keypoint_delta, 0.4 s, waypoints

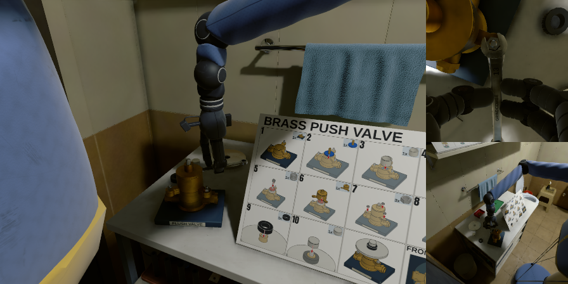R -10 391 683, 1 100 5, -24 -4 97, 6, tips 0 -15 159, 15 13 161, -15 15 161. Camera 1276, -2 42 91, 100 4 0

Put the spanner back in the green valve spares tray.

R499498504499500507497500494t500510493i500492495m500488493
